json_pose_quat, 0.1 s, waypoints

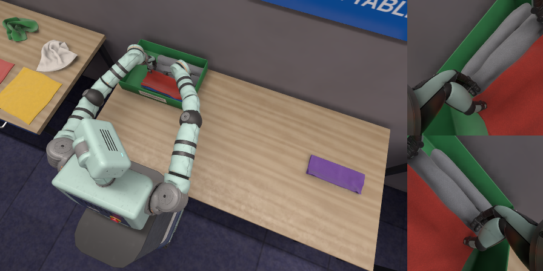R 709 -17 56, -19 0 -98, 98 0 -19, 25, tips 13 20 105, 18 58 105, 3 58 105. L 714 188 57, -18 0 -98, -98 0 18, 24, tips 13 -21 104, 17 -58 106, 3 -58 105. Base. Camera 92 -366 1122, 32 12 -94, 36 -93 0
{"right": {"position": [0.709, -0.017, 0.056], "rotation": [0.069, -0.703, -0.704, 0.069], "gripper": 0.025, "thumb": [0.013, 0.020, 0.105], "index": [0.018, 0.058, 0.105], "middle": [0.003, 0.058, 0.105]}, "left": {"position": [0.714, 0.188, 0.057], "rotation": [0.065, 0.703, -0.705, -0.065], "gripper": 0.024, "thumb": [0.013, -0.021, 0.104], "index": [0.017, -0.058, 0.106], "middle": [0.003, -0.058, 0.105]}, "base": [0.000, 0.000, 0.000]}

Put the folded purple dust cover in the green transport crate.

{"right": {"position": [0.716, -0.020, 0.061], "gripper": 0.026, "thumb": [0.013, 0.020, 0.104], "index": [0.017, 0.058, 0.105], "middle": [0.004, 0.058, 0.105]}, "left": {"position": [0.718, 0.187, 0.063], "rotation": [0.048, 0.704, -0.706, -0.052], "gripper": 0.025, "thumb": [0.013, -0.020, 0.105], "index": [0.018, -0.058, 0.106], "middle": [0.003, -0.057, 0.105]}}
